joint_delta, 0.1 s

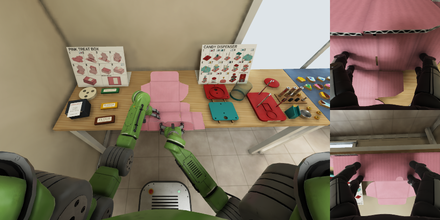R joints -37 -44 55 87 -8 -74 -28, 461 -41 904, 71 1 -71, -1 100 0, 110, tips 18 -63 146, 18 63 146, -18 64 146, -18 -63 147. L joints -10 -7 62 41 28 -101 -49, 569 127 863, 21 1 -98, -1 100 1, 126, tips 18 84 141, 18 -86 140, -18 -83 142, -18 83 141. Torso joints 765. Base. Head 0 55. Camera 101 0 1601, 57 0 -82, 0 -100 0

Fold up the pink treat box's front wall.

R530550490455508523471501t500500500i500500500m500499500r500501500 L493501489499481508498500t500497502i500512506m500499500r500500500 B500500500
